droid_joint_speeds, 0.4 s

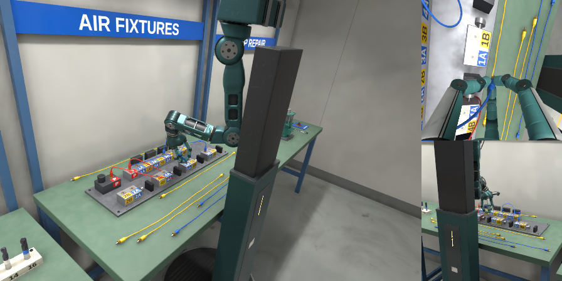R joints -29 -17 119 -33 -93 -147, 251 6 107, -29 -29 -91, -93 31 20, 6, tips 0 -10 150, 10 6 150, -11 6 151. Torso joints 831. Base. Camera -462 875 730, 50 -76 -41, -80 -59 12

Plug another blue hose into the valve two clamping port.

[-0.11, 0.32, 0.49, -0.30, -0.45, 0.62, 0.80, 0.000, 0.018, -0.017, -0.019, -0.010, -0.026, 0.019, -0.011, -0.026, 0.000, 0.000, 0.000, 0.000]
